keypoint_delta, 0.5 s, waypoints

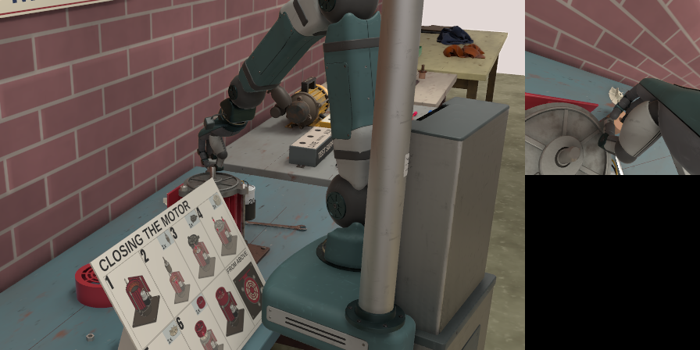R -104 532 1486, -3 100 -2, -55 0 84, 3, tips 19 34 106, 18 58 108, 6 44 69. Base. Camera 720, 1 34 94, 100 -2 0

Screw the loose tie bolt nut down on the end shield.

R500500500503500497498500504t488500500i510501500m500500499 B500500500
